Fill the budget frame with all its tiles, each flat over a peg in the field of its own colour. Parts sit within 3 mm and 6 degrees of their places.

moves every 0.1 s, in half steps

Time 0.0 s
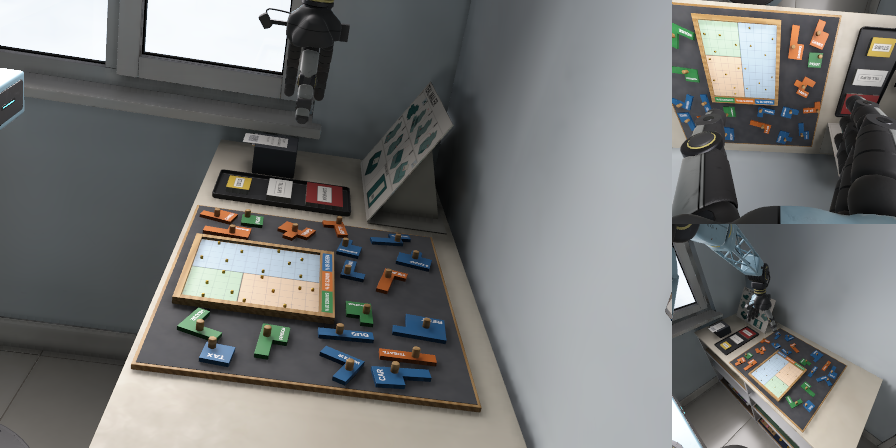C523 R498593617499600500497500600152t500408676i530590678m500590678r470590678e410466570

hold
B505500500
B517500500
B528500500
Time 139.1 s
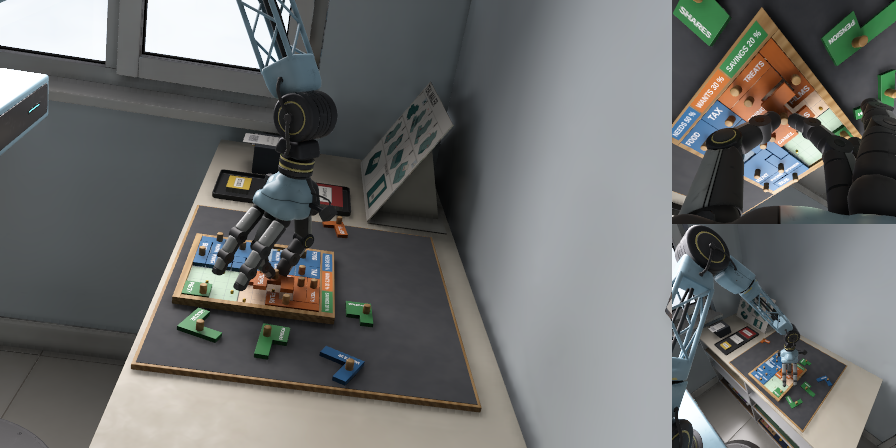C523 R497656564495600495429493430008t500483676i530606671m500515678r470606670e438496604

hold
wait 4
R500508498
R500514498500502502500
R500518500
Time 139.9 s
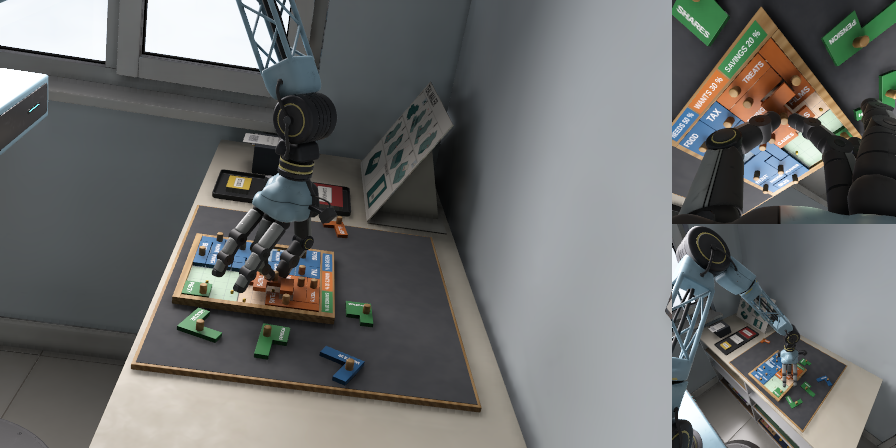C523 R497657564495600495429493430008t500483676i530606671m500515678r470606670e439497604

R500514502
R498512500
R498510498
R500510500
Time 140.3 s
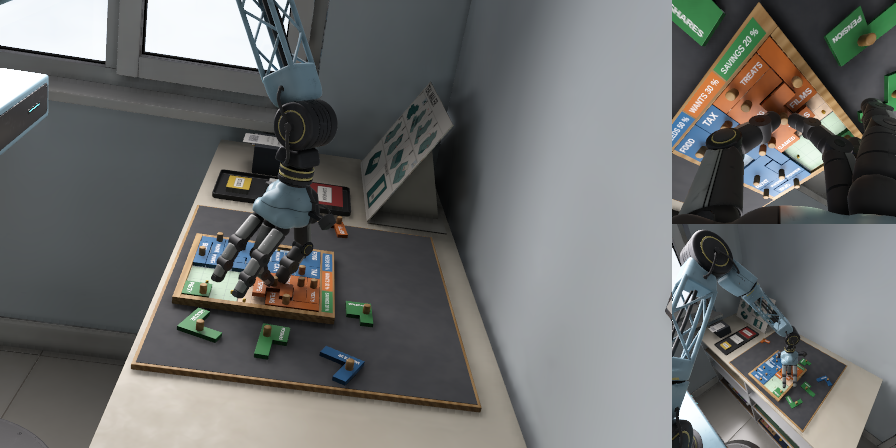C523 R497660564494600495429493430008t500483676i530606671m500515678r470606670e441499604

R500508502t500503499m500495498
Rt500501500m500498500
R500502500t500499500m500501500
hold
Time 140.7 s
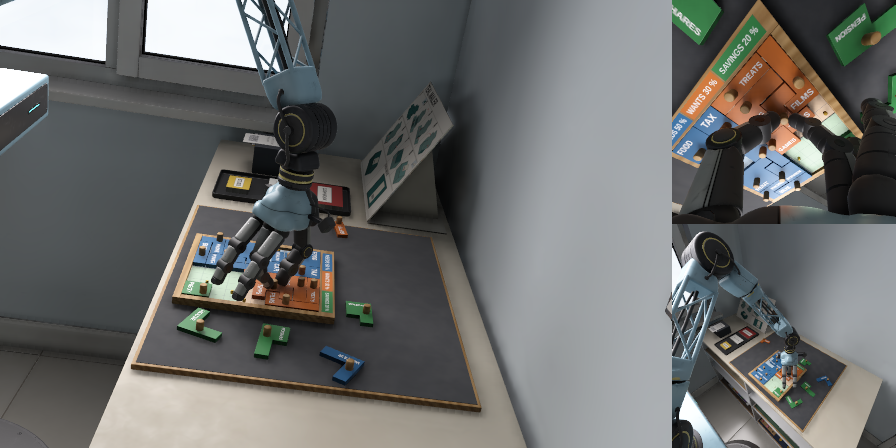C523 R497661564494600495429493430010t500483676i530606671m500516679r470606670e441500604

Rt500499500m500501500
R500500500t500499500m500501500
Rt500497500m500503500
Rt500495500i500506496m500504500r500506496
Ri500512492r500511493
Ri500514490r500514490
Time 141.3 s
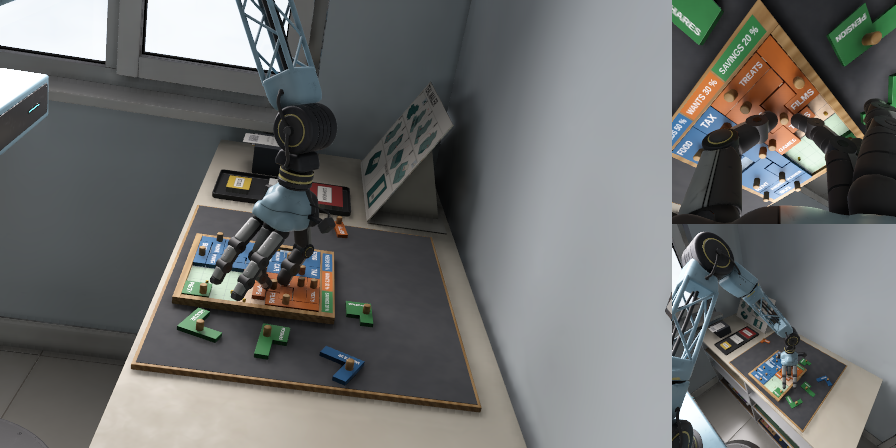C523 R497661564494600495429493430018t500478676i530612667m500520679r470611667e441500604

R500498500i500511491r500512492
R500492500i500506494m500500499r500508494
R500482500i500505496
R500472500i500503497r500502498
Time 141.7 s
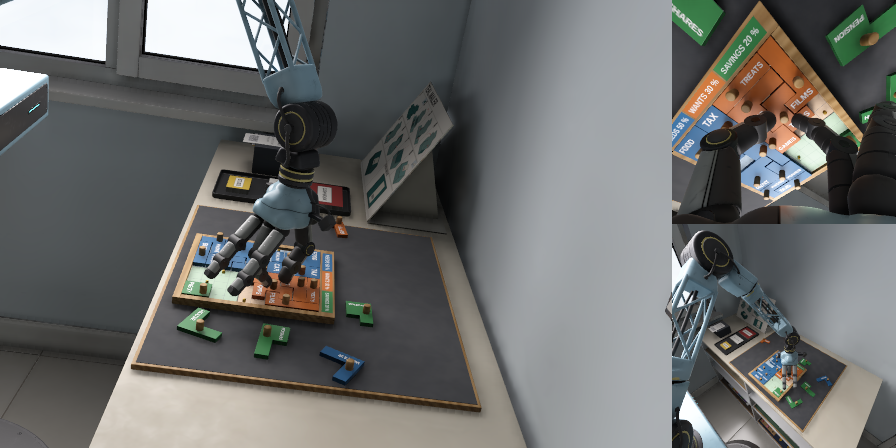C523 R497659564494600495429493430020t500477676i530619662m500520678r470624658e441499604

R500468500
R512472497i500505496
R528480495i500503497
R554492492500502500500
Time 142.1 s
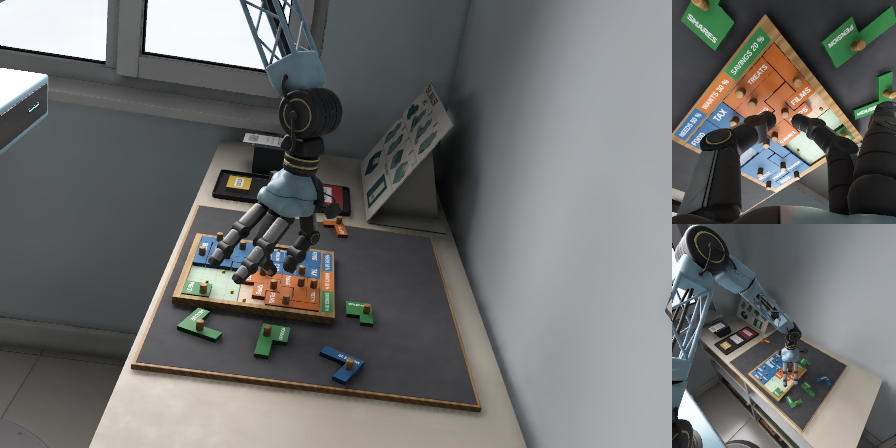C523 R500654564494600495429493430020t500477676i530620661m500521678r470624657e439496604

R578498488i500505496
R601500485500504500500
R615500483500504500500
R613500481500504500500i500505496
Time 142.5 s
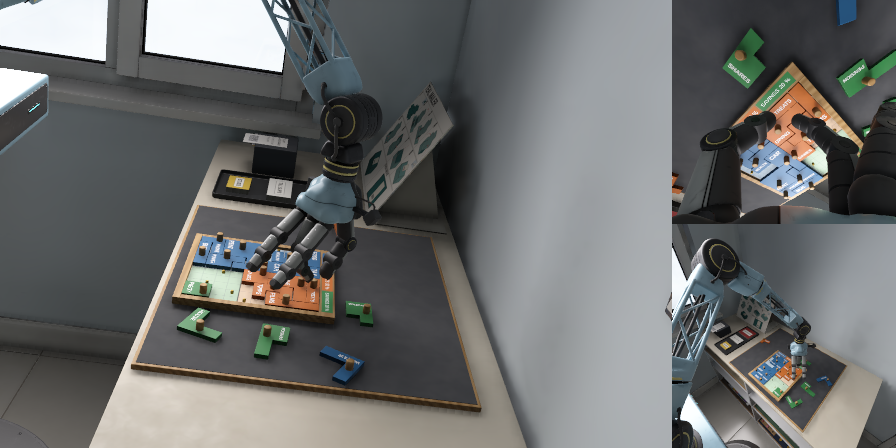C523 R518653561494600495427492432020t500477676i530622660m500521678r470625657e447506603

R605502483500504500500
R585510486500504498500i500502498
R566520491e534552490
R542524496500502498500e522540495
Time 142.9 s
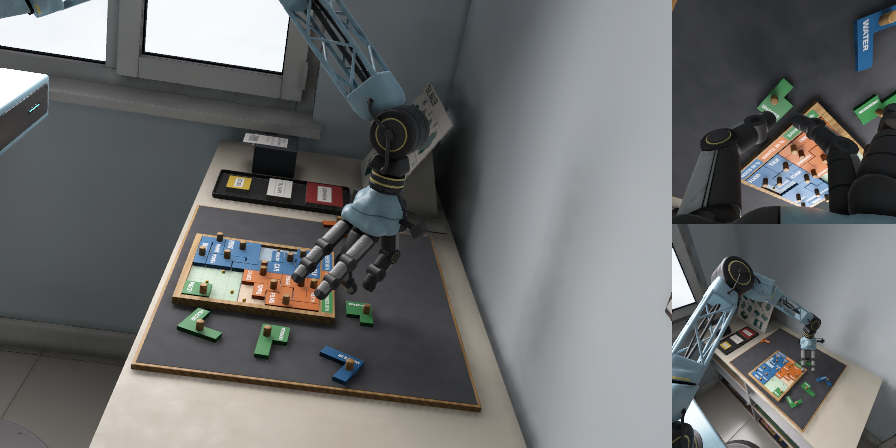C523 R536655558493600495426491434020t500477676i530625657m500521678r470625657e456517599

R524518497e514526497
R510510496
R504502498
hold
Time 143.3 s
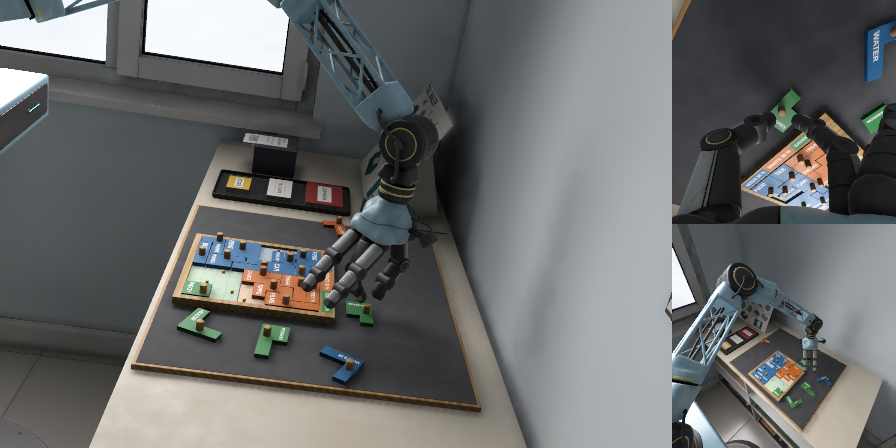C523 R540658558493600495425492434020t500477676i530625657m500521678r470625657e458521599

hold
R500500500
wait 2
R500512500
R500524500
R500530500
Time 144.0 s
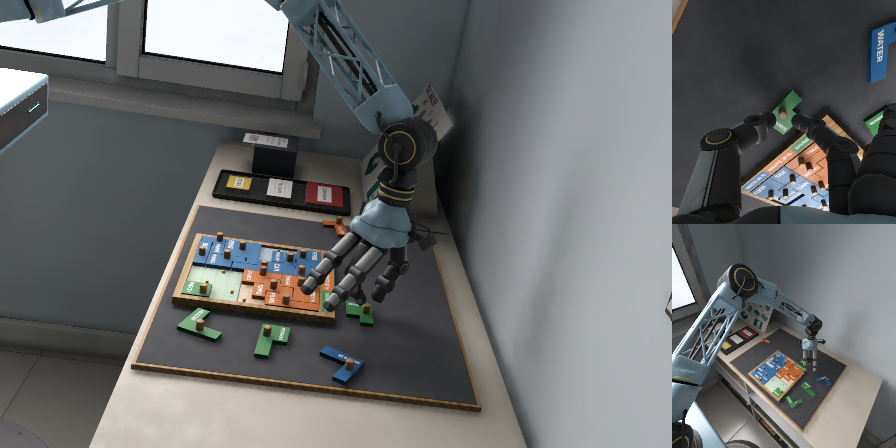C523 R540660558493600495425492434020t500477676i530625657m500521678r470625657e459523599

R500524500t500503499m500499500
R498514500t500506499m500496500
R500508500t500506500
Rt500505500m500496500
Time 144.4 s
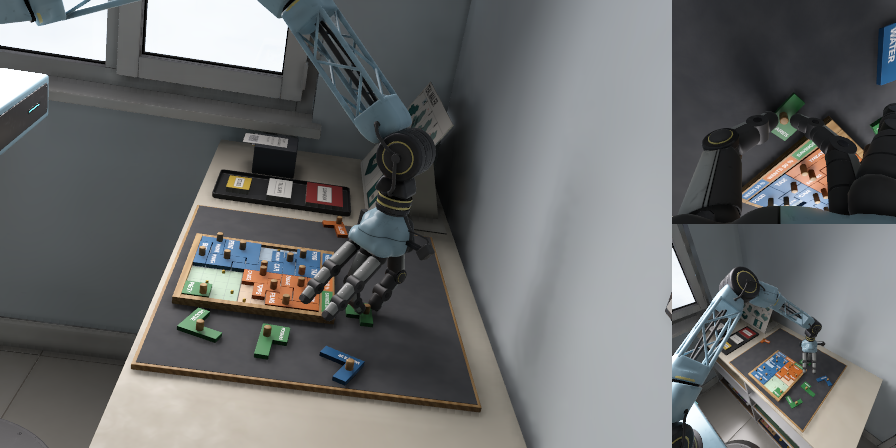C523 R540664558493600495425492434013t500481676i530625657m500518678r470625657e460525598

Rt500504500m500496500
Rt500501500m500499500
Rt500502499i500498502m500496499r500498502
R500496500t500504498i500493506m500495497r500493506
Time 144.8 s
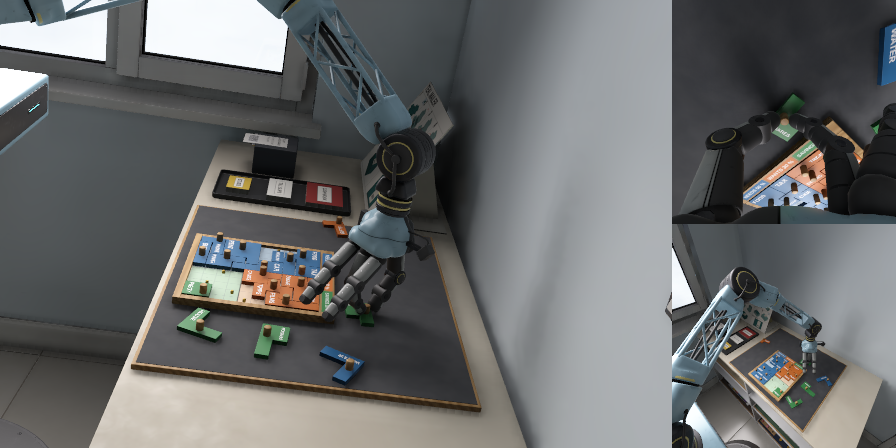C523 R540664558493600495425492434010t500483676i530625657m500517678r470624657e460525598

R500488500m500494498r500493506
R500474500i500493506r500492506
R496462500t500504499i500493506r500492506
R486454503500492500500r500492506
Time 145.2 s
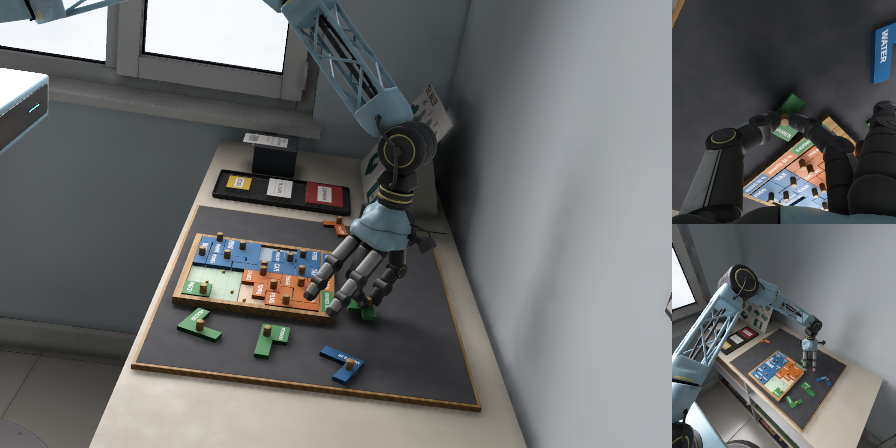C523 R540660558494600495425492434009t500483676i530616664m500516678r470615665e458522598

R472454507500482500500i500498502r500492505
R449464514500466500500
R423478522500450500500
R399490527500434500500r500498501
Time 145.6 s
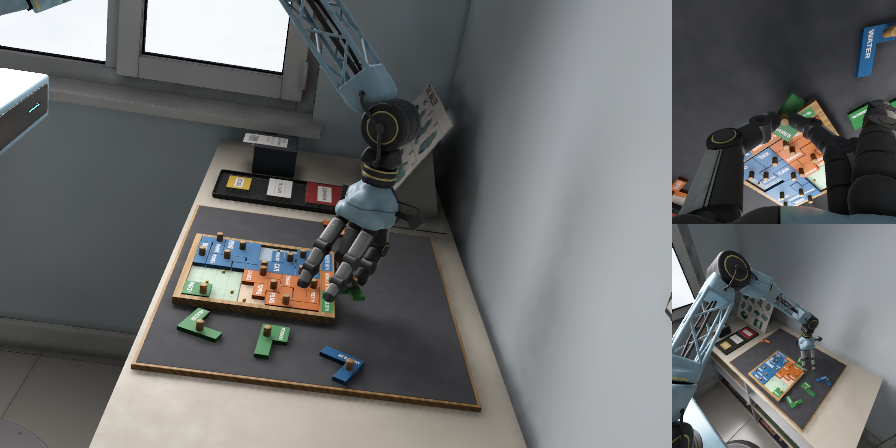C523 R530653561495600494441492419009t500484676i530613667m500516678r470607670e451510600

R385496531500424502500
R377498532500420502500
R375500532500418502500
R375498532500418502500
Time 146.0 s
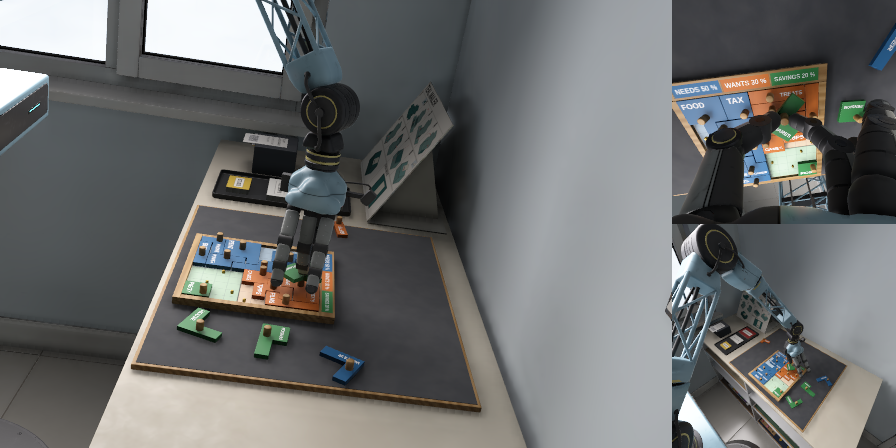C523 R506652567499600493493493401009t500484676i530612667m500516678r470606670e440492597

R377500534500420502500
R385500531500424502500
R395500527500432502500
R417502520502444502500
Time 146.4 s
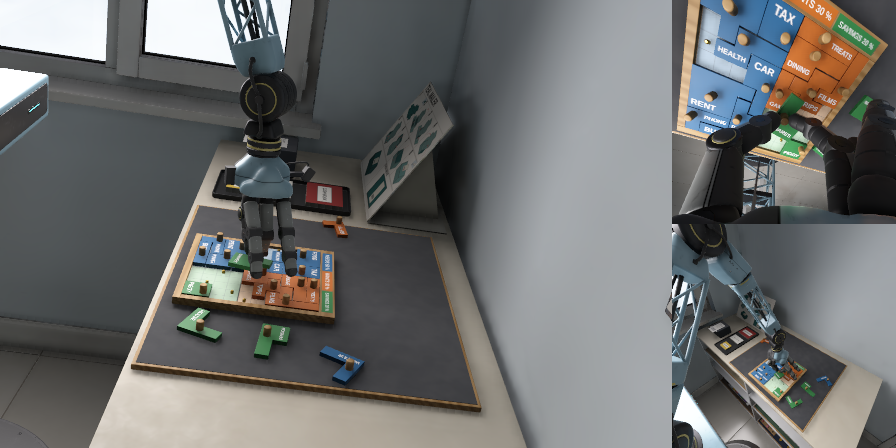C523 R483652573503600493545493411009t500484676i530612667m500516678r470606670e430479590

R437506517502458502500
R458514510500474502500
R474518507500484502500
R488514503
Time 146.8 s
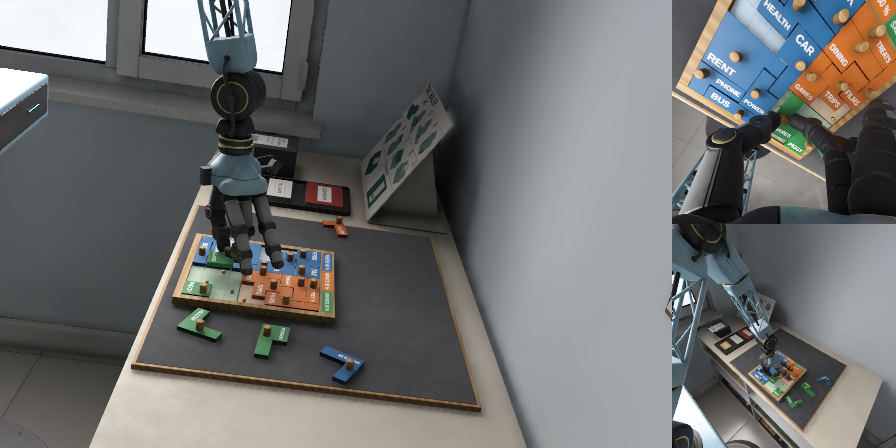C523 R473654576504600494564493423009t500484676i530612667m500516678r470606670e430477586

R496508500
hold
R500502500
hold
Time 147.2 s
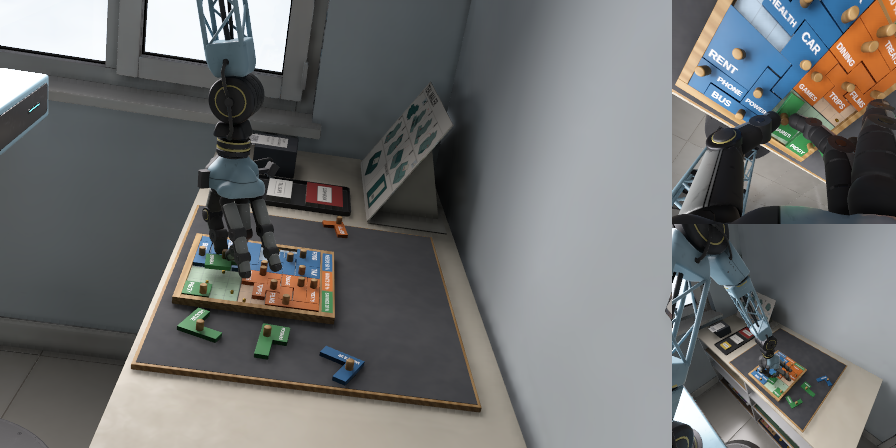C523 R473656576503600495564494424009t500484676i530612667m500516678r470606670e430478586

hold
hold
hold
hold
R500506502500506500500
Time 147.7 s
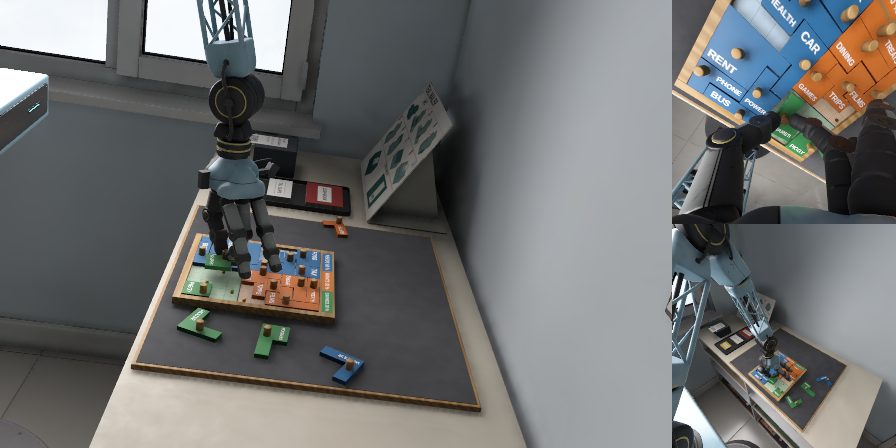C523 R473656576503600495564494423009t500484676i530612667m500516678r470606670e431478586

R498514502502514498500
R498518502
R500514500500506500500
R500512500
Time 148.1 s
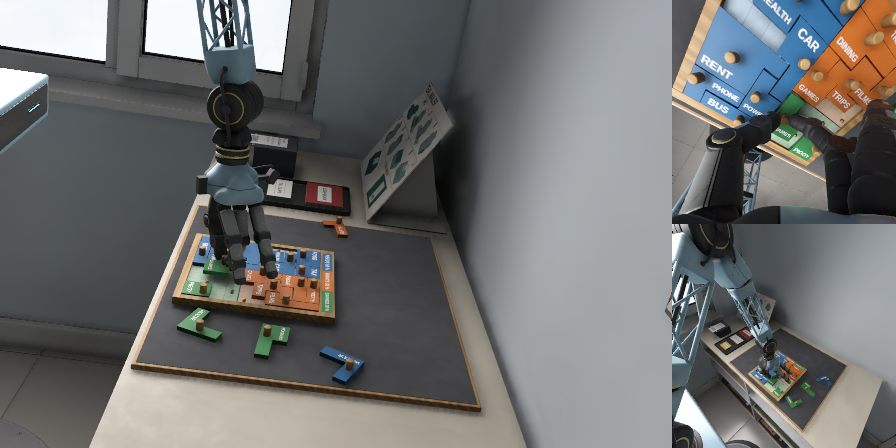C523 R473659576503600495559494419009t500484676i530612667m500516678r470606670e433480586

R500510502
R500508500
R500506502t500503499i500501499m500496498
Rt500501500m500498500
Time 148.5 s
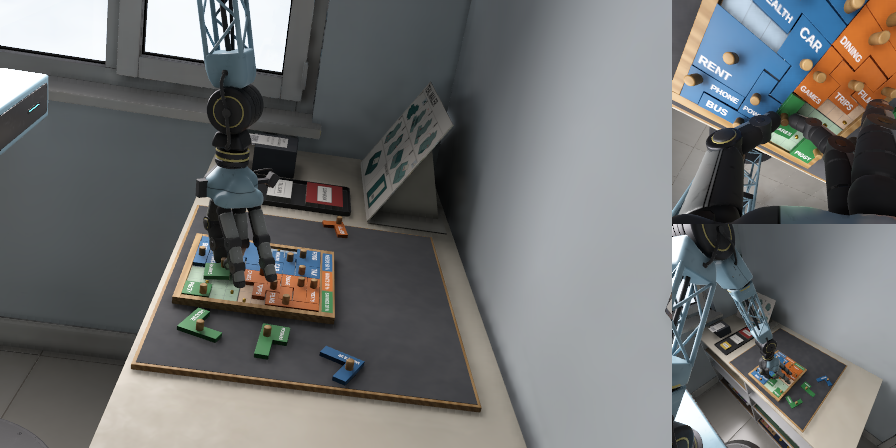C523 R473660576503600495559494419009t500484676i530611668m500516678r470606670e434481586

R500504502t500499500i500501500m500501500
R500504502
Rt500498500m500501500
Rt500498500i500501500m500501500
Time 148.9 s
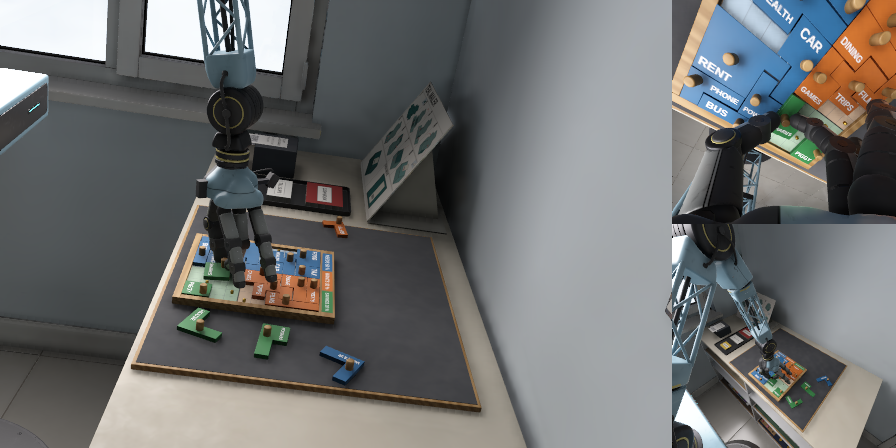C523 R473661576504600495559494419012t500483676i530612667m500518678r470606670e434481586

Rt500496500i500498502m500503500
Rt500495500i500498502m500504500
Ri500500501
Rt500498500i500501499m500503500
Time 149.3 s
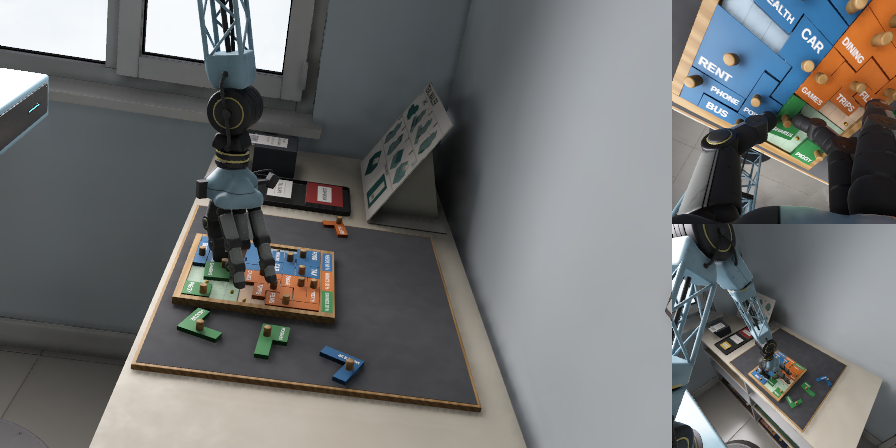C523 R473661577503600495559494419020t500478676i530610669m500522678r470606670e434482587

Rm500501500
R500496498t500499500i500505497m500499500r500504497
R500486498i500509494m500498500r500511493
R500476500i500509493r500512492
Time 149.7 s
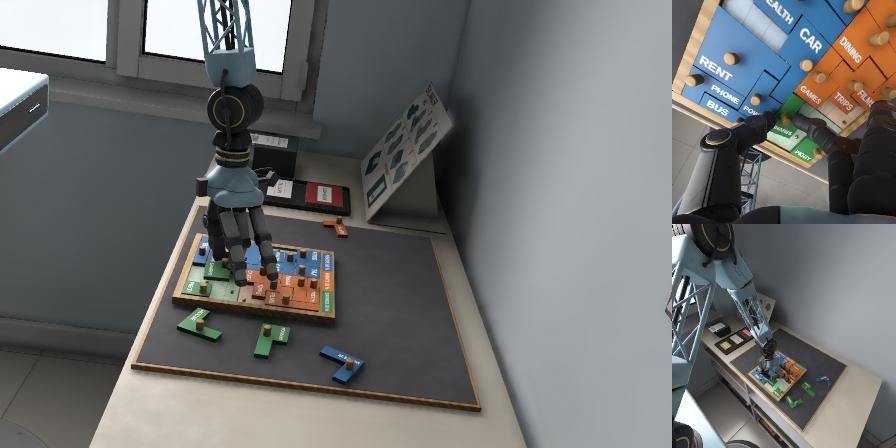C523 R473659576503600495559494419020t500478676i530616664m500521678r470613666e434481586

R500468500i500508493r500511492
R500472500i500506495r500509493
R500480496498500500500
R500490496i500504497r500504497
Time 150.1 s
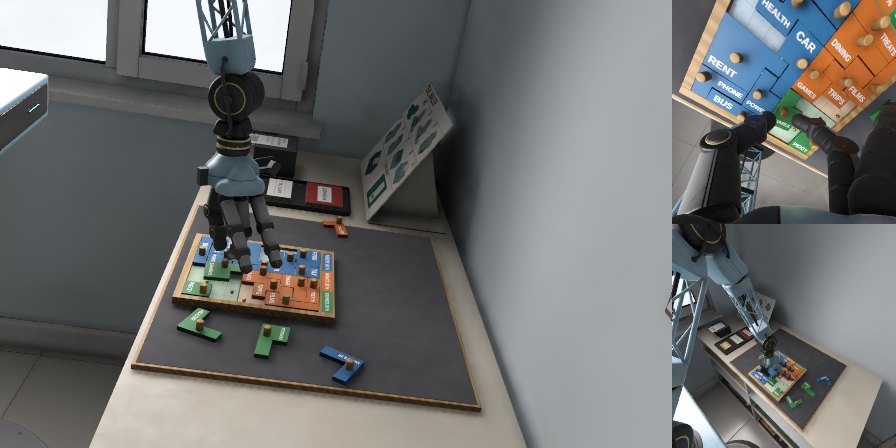C523 R473654576504600494559493420020t500477676i530623659m500521678r470624658e429477587

Ri500502498
R500500498
hold
Ri500503497
hold
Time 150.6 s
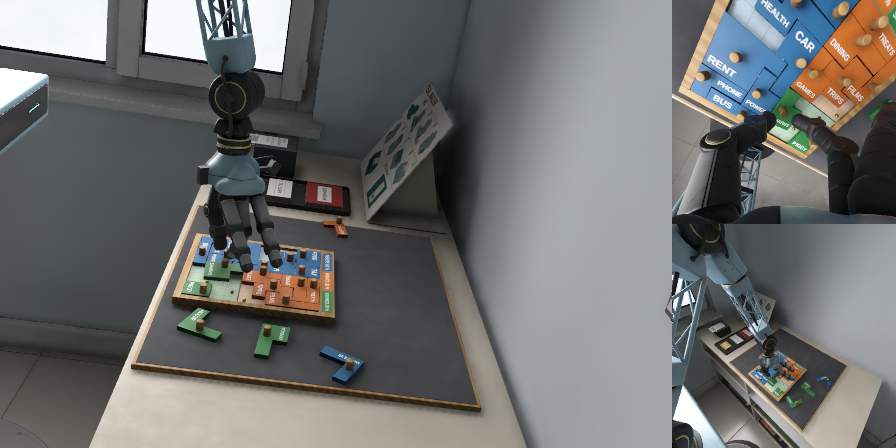C523 R473654576504600494559493420020t500477676i530622659m500521678r470625657e429477587

hold
R500508498504500494500e509500482
R500516494507500488500e522498453
R500518492509500488500e529500433
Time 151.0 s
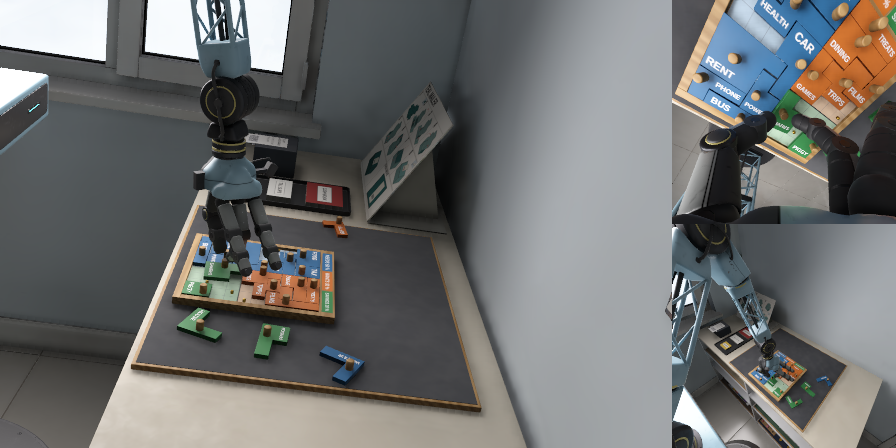C523 R473656575509600497559492419020t500477676i530622659m500521678r470625657e431477584

R500518494506500492500
R500518500t500502500i500502498m500499500
R500514502t500505500m500496500
R500508500
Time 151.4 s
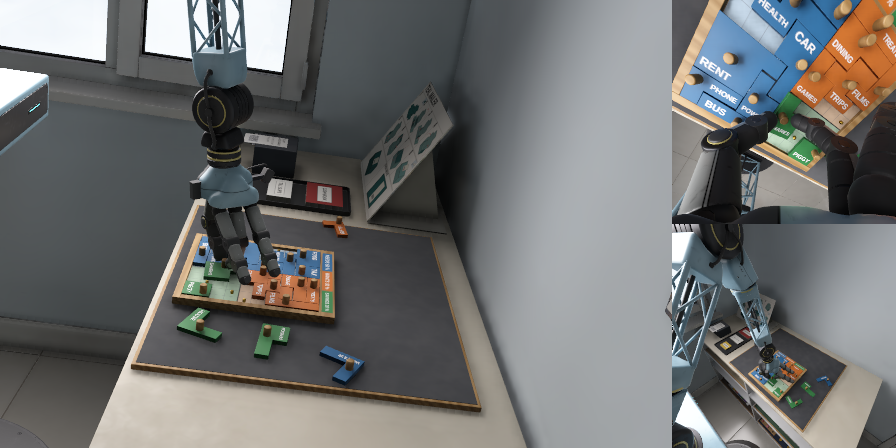C523 R473659575511599498558492419015t500480676i530621660m500519678r470625657e435478578

Rt500505500i500503497m500496500
Rt500505500m500496500
Rt500505500m500496500
Rt500501500m500499500
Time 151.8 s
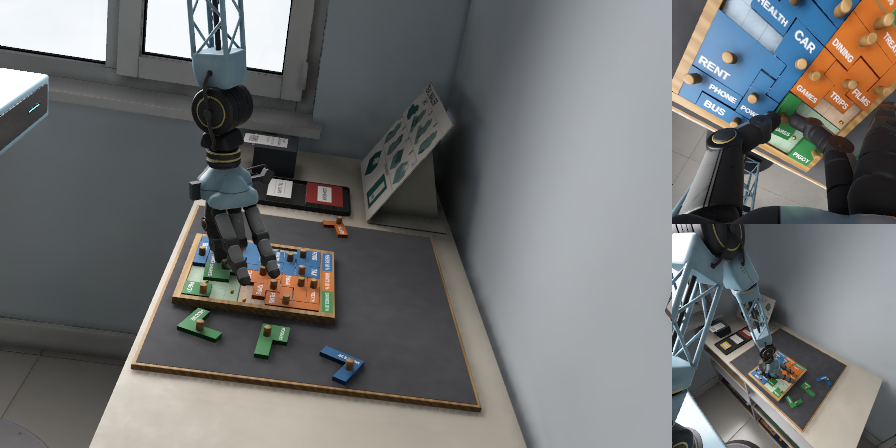C523 R473660575511599499558493419009t500483677i530621660m500516678r470625657e435479577

R500498500t500503498i500501499m500495498r500497502
R500494500i500498501r500495504
R500488500t500505498i500497502m500494498r500494505
R500484500i500498502r500492506
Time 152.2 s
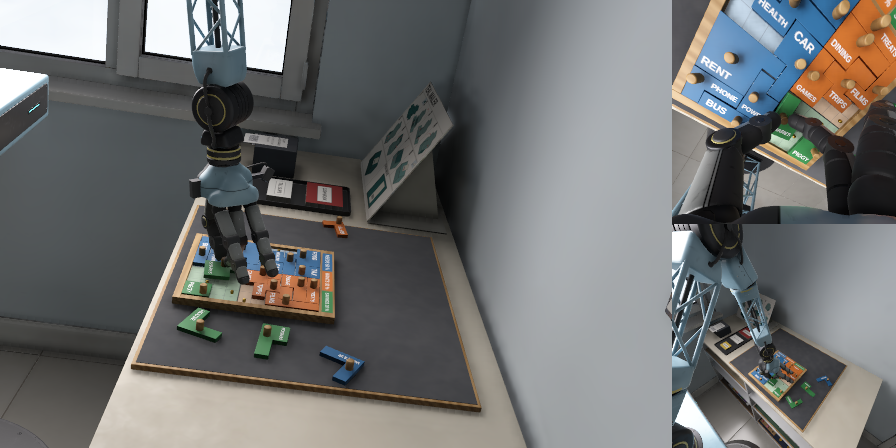C523 R473658575511599499558493419008t500484676i530614666m500515678r470619662e434478577

R500486502494502500500t500504499r500492506
R500490504490504500500
R498492508486506503500t500503499r500496503e466508586
R500492504486506503500r500497502e466512584
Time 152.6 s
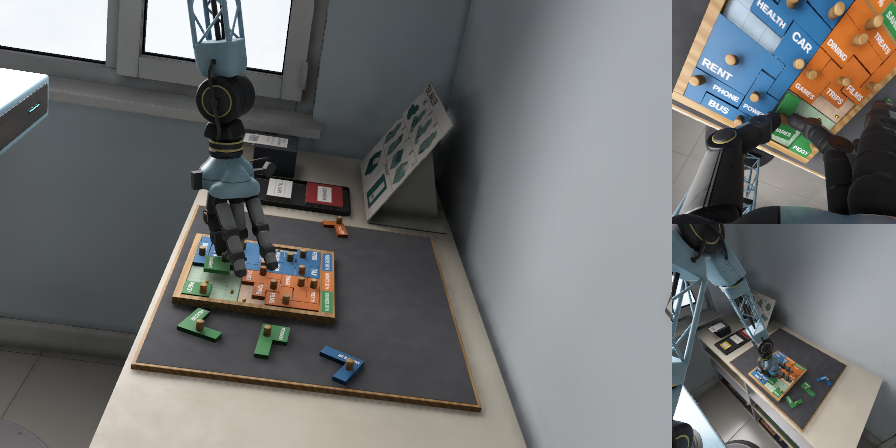C523 R473656576510599492556488418008t500484676i530615665m500515678r470612667e429478588

R500496502486506501500e466518590
R498498504488506501500
R498500504492504500500
R500500500496502500500
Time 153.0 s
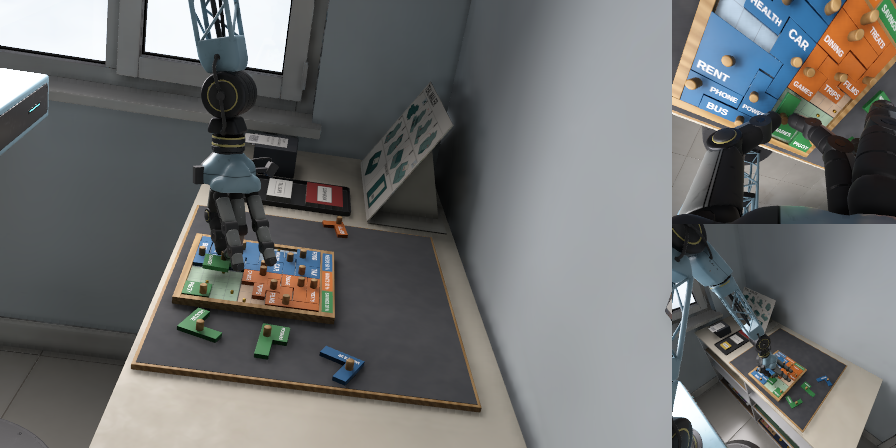C523 R472655576509599485553483417008t500484676i530615665m500515678r470610668e424480602

hold
hold
hold
hold
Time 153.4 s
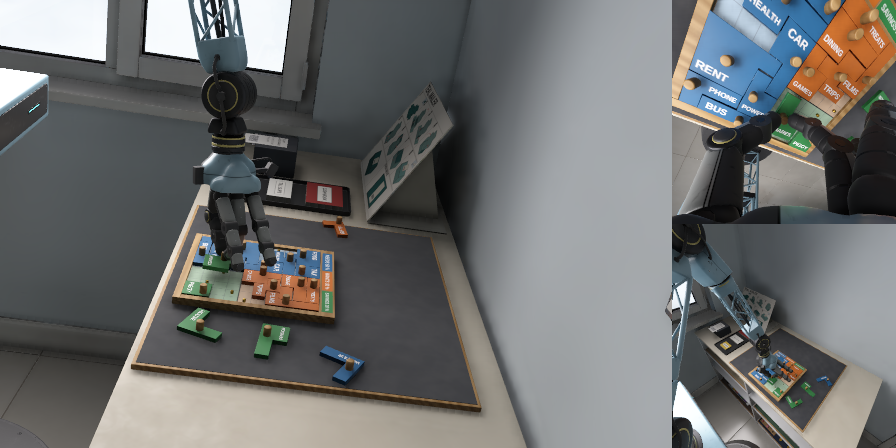C523 R472656576509598485553482417008t500484676i530615665m500515678r470610668e423481603

hold
R500506500500502496500
R500514500500506494500
R500516500
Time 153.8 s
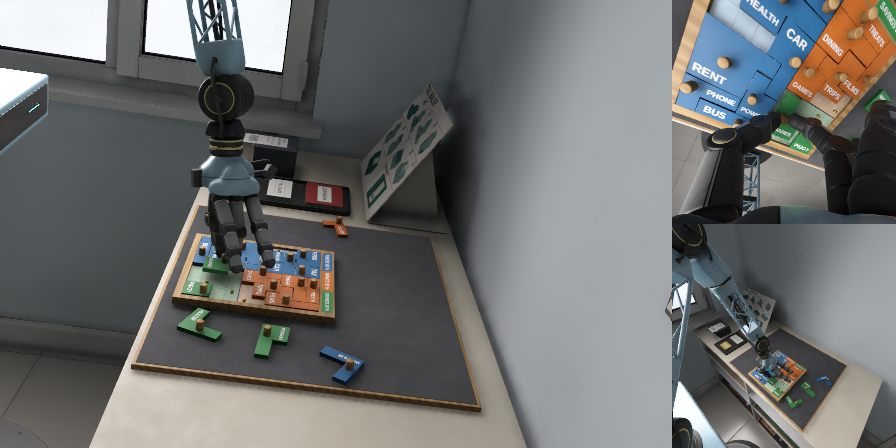C523 R473657576511598484551481416008t500484676i530615665m500515678r470610668e424482603

R500514500
R500512500
R500512500
R500510502
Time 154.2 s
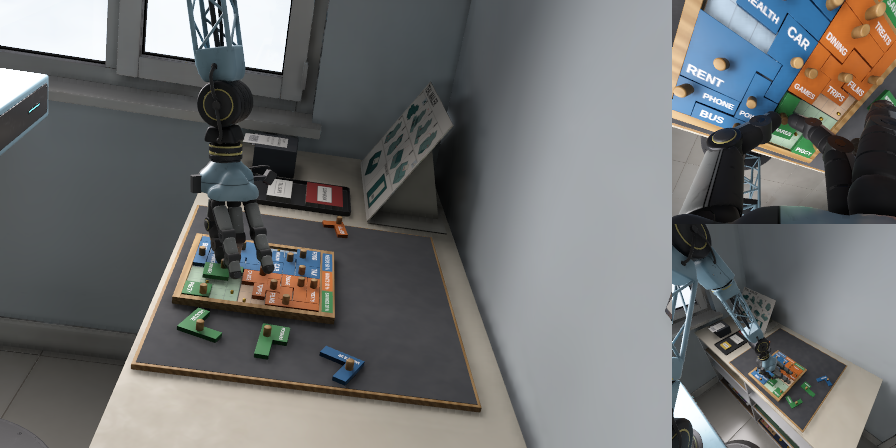C523 R473660576511598484551481416008t500484676i530615665m500515678r470610668e426483603

R500508502500502500500t500502500m500496499
R500506502t500501500i500501500m500499500
Rt500500499i500501500m500501500
Rt500499500
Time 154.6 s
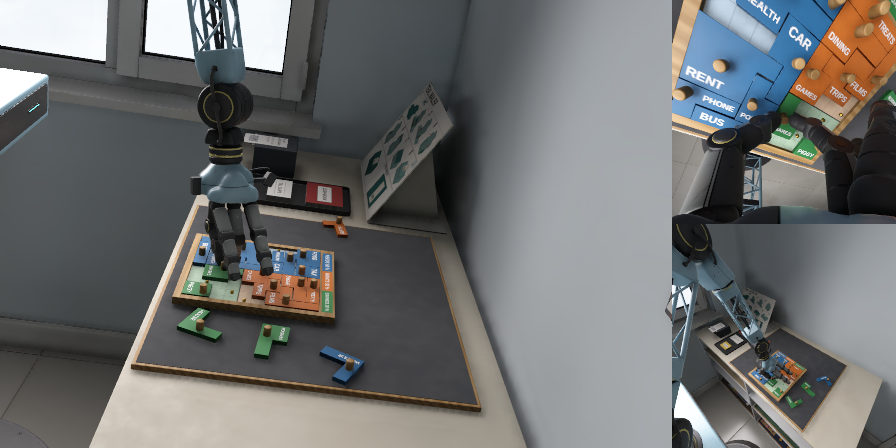C523 R473661576511598484550481415009t500484676i530616665m500517678r470610668e427484604

Rt500498500m500501500
Rt500498500i500499501
Rt500495500m500503499
Rt500494500m500505499
Rt500493501m500504500
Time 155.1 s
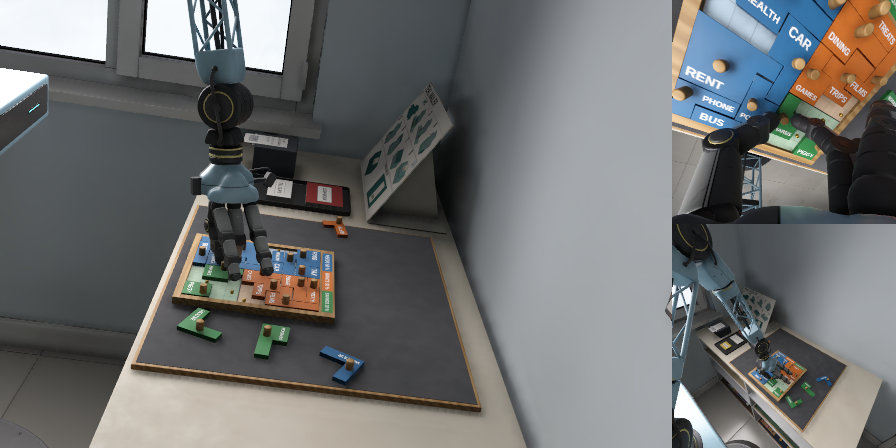C523 R473661576511598484550481416016t500481675i530615666m500520677r470610668e427484604

Rt500494501m500501500
R500494500t500494501
R500486500m500499500
R500476500i500502498r500503498
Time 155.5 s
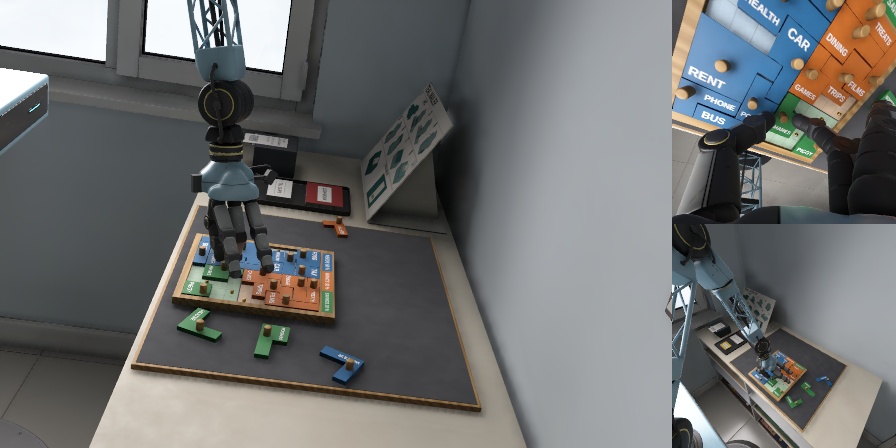C523 R473659576511598484550481416022t500476676i530615666m500521678r470610668e426484604

R500468498t500501500i500506495r500508494
R508470492500496500500i500508494r500511492
R517478481500492500500i500507494r500510492
R534490460500484502500i500504496r500507495
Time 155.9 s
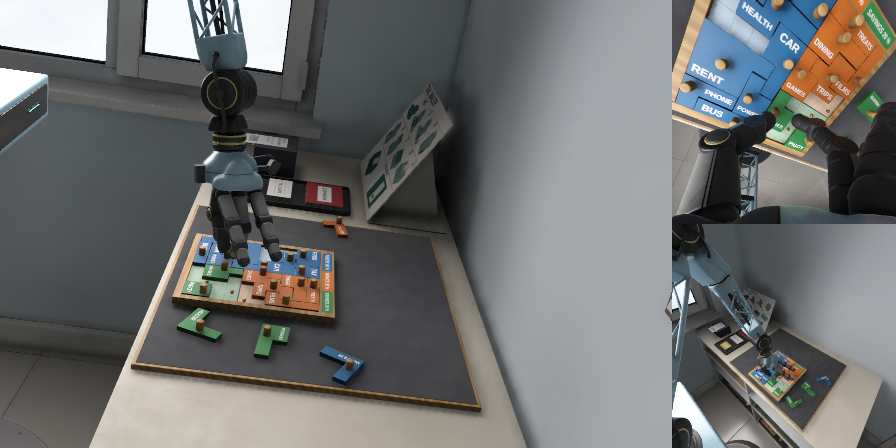C523 R475654574511598485553481417020t500477676i530621660m500520678r470621660e423480602

R551496442500476504500i500503497
R568498423500468504500i500505496r500502498e555506427
R576500412500464506500i500503497r500501499e557512427
R582498408500462504500i500503497r500501499e555516431
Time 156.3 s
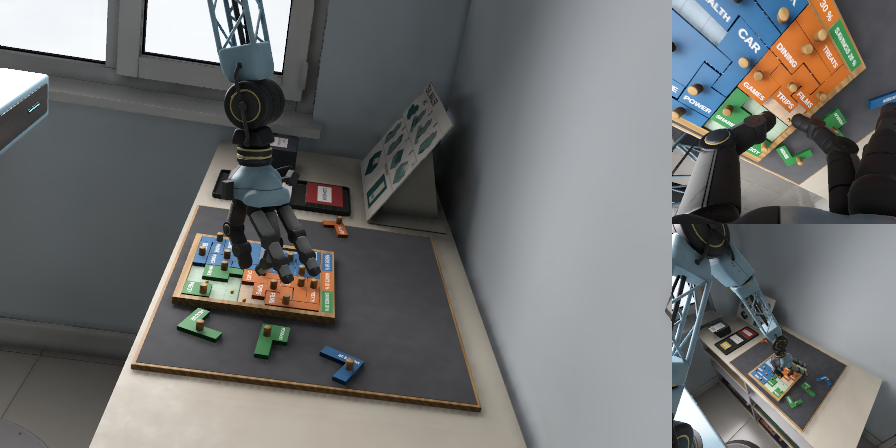C523 R489654559511599487571484432020t500477676i530623658m500520678r470624657e432481589

R582500406500462504500e551522436
R582498406502460504500e551522430
R582500408502460504500e550522416
R584498406502460504500e548522404
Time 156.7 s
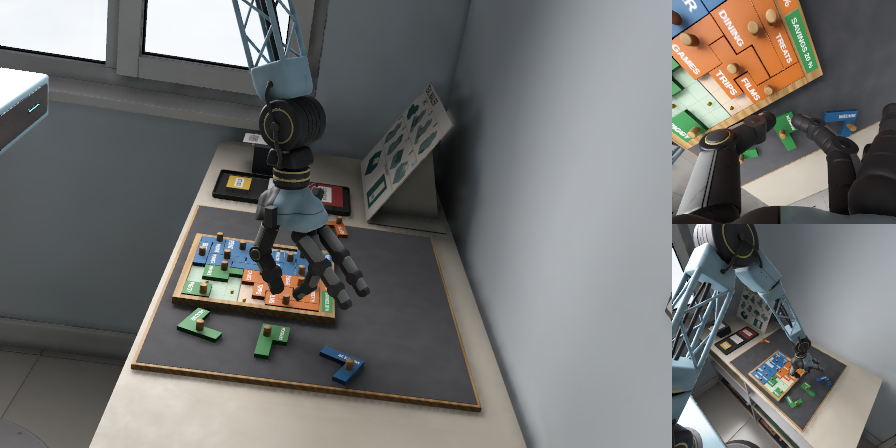C523 R505654540510599492588487454020t500477676i530624657m500520678r470624657e443485575

R588500402502460504500
R588498402504460504500
R582500406504462504500
R574502416504466504500
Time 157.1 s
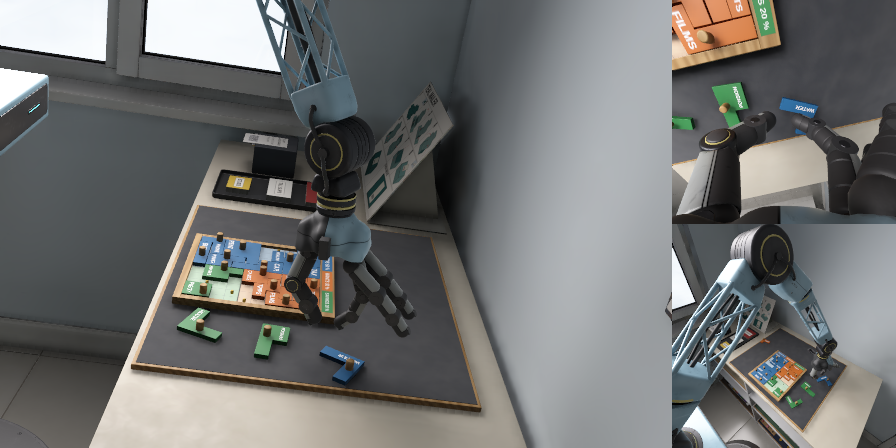C523 R522654521508600497598492480020t500477676i530624657m500520678r470624657e452491555

R559512435502472502500
R544520454502480500500
R527520469502488500500
R515516483500492500500
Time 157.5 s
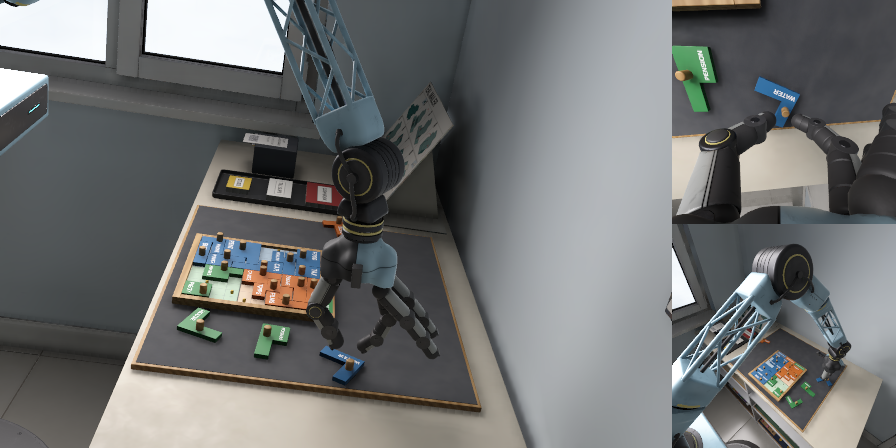C523 R530657512506600500600494492020t500477676i530624657m500520678r470624657e458499544

R508508492
hold
hold
hold
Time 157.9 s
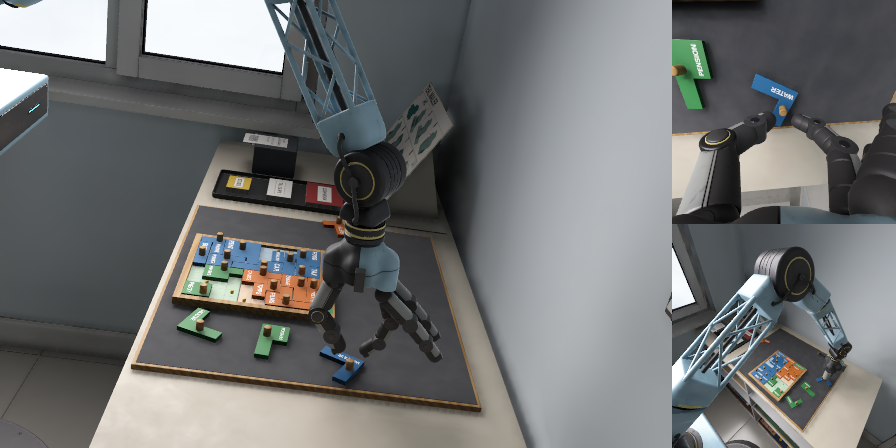C523 R531658512507600499600493494020t500477676i530624657m500520678r470624657e458500543

hold
hold
R500500500
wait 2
R500512500
R500526500
R500530500
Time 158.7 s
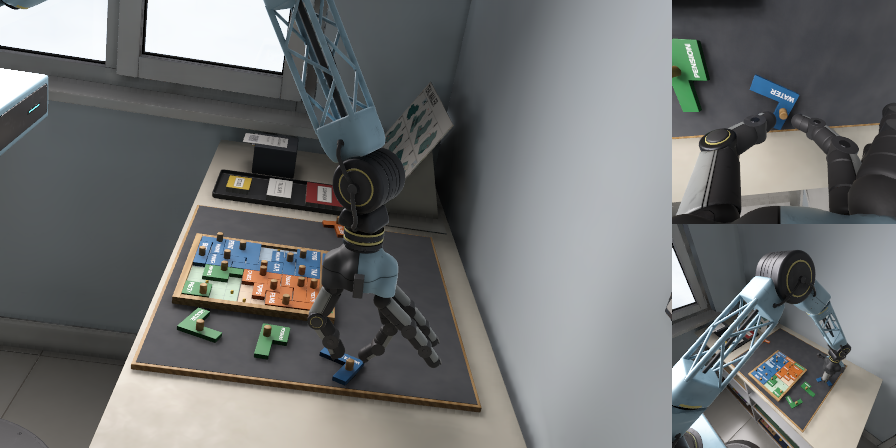C523 R531661512507600499600493494020t500477676i530624657m500520678r470624657e459502543

R500524500t500501500m500499500
R500514500t500504500m500496500
R500510500
Rt500504500m500496500
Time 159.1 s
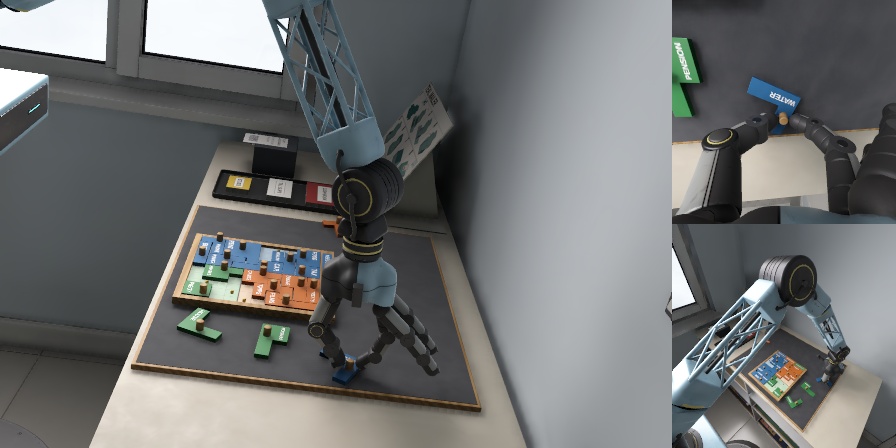C523 R531664512507600499600493494014t500480676i530624657m500517678r470624657e461504542

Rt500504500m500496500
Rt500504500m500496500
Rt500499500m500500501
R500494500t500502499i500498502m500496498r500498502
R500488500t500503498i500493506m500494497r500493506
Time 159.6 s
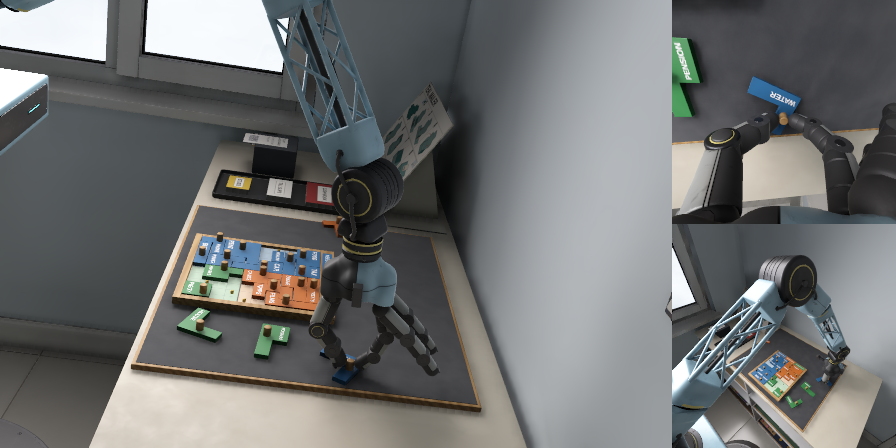C523 R531664512507600499600493494011t500482676i530624657m500516678r470624657e461504542

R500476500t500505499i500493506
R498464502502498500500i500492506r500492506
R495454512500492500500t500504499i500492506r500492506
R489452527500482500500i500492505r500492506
